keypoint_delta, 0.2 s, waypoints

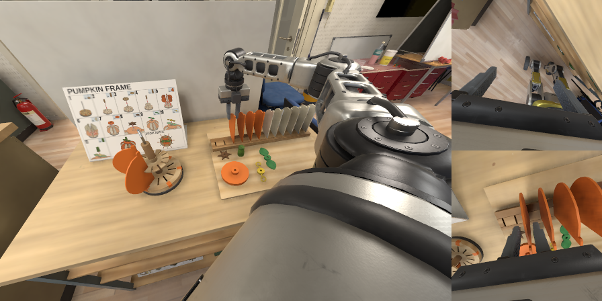R 30 347 555, 0 100 0, 97 0 22, 24. L -345 200 -105, 0 100 0, 67 0 74, 110. Base. Head -48 45. Camera 503, 0 71 71, 100 0 0

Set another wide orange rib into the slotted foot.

R500513500500500500500500500 L500500500 B500500500
